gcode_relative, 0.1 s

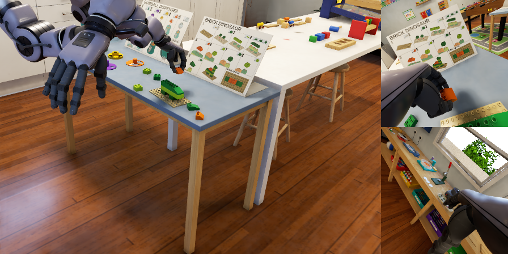R 574 -363 346, -3 -14 -99, 9 -99 14, 96, tips 15 -12 123, 26 105 124, 5 106 125, -16 106 122, -40 102 103. L 368 486 108, 22 -7 -97, -33 -94 -1, 26, tips 15 -26 124, 22 -67 125, 5 -67 125, -12 -41 57, -27 -39 53. Base. Camera 1041 -899 677, -34 80 -49, 90 42 6

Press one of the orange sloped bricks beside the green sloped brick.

T2 G91 G1 X6.4 Y-19.4 Z0.4 A0.0 B-0.2 C-1.6 S11.1
